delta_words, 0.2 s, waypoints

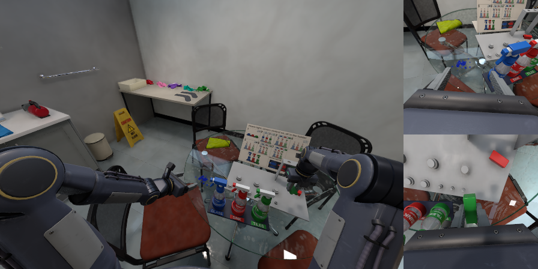R 444 596 387, 0 100 0, 98 0 -17, 23. L -68 554 409, 55 56 62, 75 0 -66, 86. Base. Camera 758, 0 57 82, 100 0 0

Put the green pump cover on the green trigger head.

R left 63 up 53 near 21 cw 49 close 23 L right 1 B500500500
